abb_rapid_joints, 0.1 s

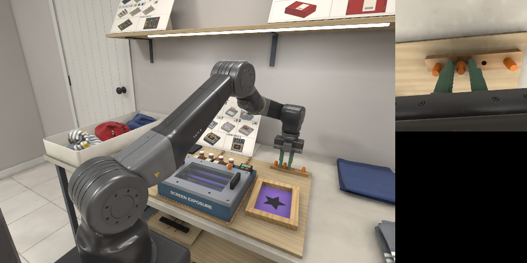R joints 16 70 37 0 73 -16, 731 -261 841, 0 1 -100, -1 -100 -1, 23. Torso joints 449. Base. Camera -158 -326 1286, 82 46 -34, 49 -87 0
MoveAbsJ [16.1,70.2,37.4,0.2,72.6,-15.8], vmax, fine, tool0;
g_MoveTo 22.7;
Set_torso [449.4];
Set_base [0.0,0.0,0.0];

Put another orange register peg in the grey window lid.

g_MoveTo 9.7;
